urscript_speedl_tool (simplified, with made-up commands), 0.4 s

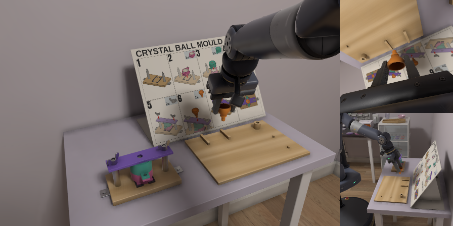R 133 321 623, -7 89 45, -98 1 -17, 37. Camera 450, -2 47 88, 100 5 0

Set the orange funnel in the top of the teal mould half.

speedl(in_tool([0.066, 0.249, -0.079, -0.20, -0.01, -0.41]), a=5)
rq_move(182)
